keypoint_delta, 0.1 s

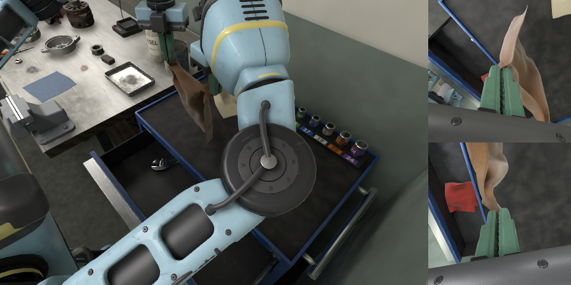R 8 357 450, -5 100 4, 73 1 69, 2. L -113 354 578, 2 100 -7, 99 -3 -14, 2. Base. Camera 761, 1 78 63, 100 -1 0

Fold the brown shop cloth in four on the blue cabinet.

R498500502507501499501501493 L495502509503498486512499481 B500500500
